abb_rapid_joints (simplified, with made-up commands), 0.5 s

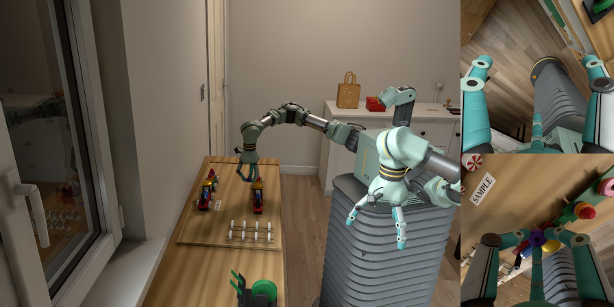R joints 109 60 -113 96 -111 99 6, 491 -389 909, 1 1 -100, -100 5 -1, 27, tips 0 -21 145, 18 11 146, -19 11 146. L joints 148 66 -117 105 -116 142 -48, 364 398 1131, 0 0 -100, 85 -52 0, 142, tips 0 82 147, 71 -41 147, -71 -41 147. Torso joints 295. Base. Camera 965 1107 1697, -23 -89 -39, -97 25 0
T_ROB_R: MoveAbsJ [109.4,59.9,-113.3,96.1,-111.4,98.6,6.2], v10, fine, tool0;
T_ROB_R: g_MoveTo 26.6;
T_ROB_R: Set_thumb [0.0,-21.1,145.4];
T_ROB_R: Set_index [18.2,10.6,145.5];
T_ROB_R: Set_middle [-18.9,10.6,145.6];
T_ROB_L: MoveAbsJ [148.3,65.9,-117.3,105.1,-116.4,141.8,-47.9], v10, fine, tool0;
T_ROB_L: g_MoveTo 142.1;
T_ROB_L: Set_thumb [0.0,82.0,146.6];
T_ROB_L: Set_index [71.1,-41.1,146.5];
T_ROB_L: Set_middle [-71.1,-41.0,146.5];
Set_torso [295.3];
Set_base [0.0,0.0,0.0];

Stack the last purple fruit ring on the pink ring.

T_ROB_R: MoveAbsJ [117.0,78.4,-118.7,98.4,-118.3,105.1,-11.1], v300, fine, tool0;
T_ROB_R: g_MoveTo 12.0;
T_ROB_R: Set_thumb [0.0,-12.5,141.7];
T_ROB_R: Set_index [7.4,4.1,140.5];
T_ROB_R: Set_middle [-7.4,4.4,140.4];
T_ROB_L: MoveAbsJ [148.2,65.8,-117.3,105.0,-116.4,141.7,-47.9], v10, fine, tool0;
Set_base [-0.1,0.0,0.0];
